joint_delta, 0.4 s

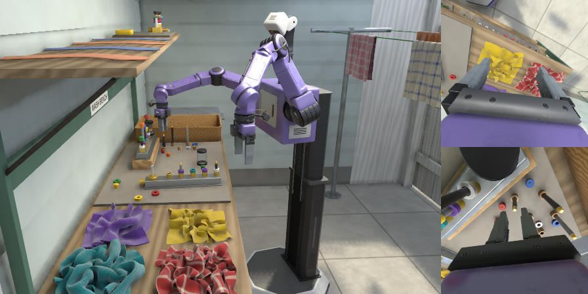R joints 113 58 49 69 83 89 20, 565 -481 145, 0 0 -100, -66 -75 0, 28. L joints 157 -14 -42 112 49 -73 -31, 404 426 291, 0 0 -100, 0 100 0, 94. Torso joints 815. Base. Camera 823 1552 749, -27 -90 -33, -96 28 0

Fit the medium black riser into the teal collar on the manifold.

R437488511475524443513500 B500500500
